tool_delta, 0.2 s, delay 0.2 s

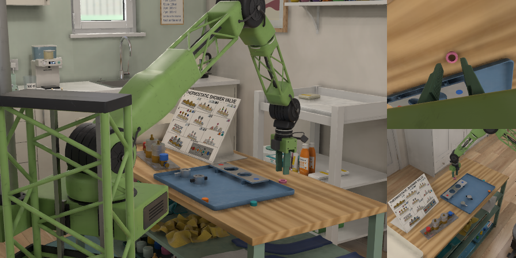R 331 589 2058, -1 100 0, 39 0 -92, 39. Base. Camera 628, 0 20 98, 100 0 0

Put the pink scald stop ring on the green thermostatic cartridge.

R501501513500500500500 B500500500
